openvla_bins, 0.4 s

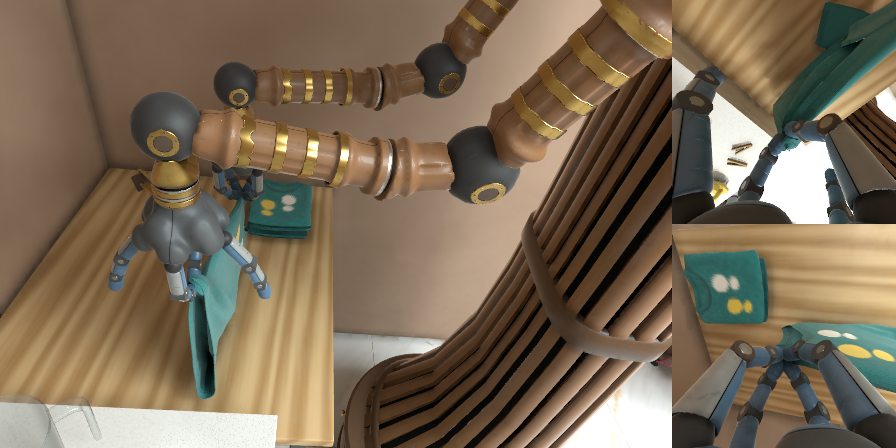R -219 -75 1015, -12 64 76, -70 48 -53, 4, tips 0 -13 176, 13 -3 175, -2 11 175, -14 2 176. L -231 100 694, -11 76 64, -3 -65 76, 3, tips 0 15 175, 115 0 177, 0 -7 172, -116 0 177. Camera 827, 12 -77 -63

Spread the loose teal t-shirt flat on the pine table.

104 110 112 128 128 128 0 128 128 128 128 128 128 128 128 128 128 128 128 94 109 112 128 128 128 0 128 128 128 128 128 128 128 128 128 128 128 128
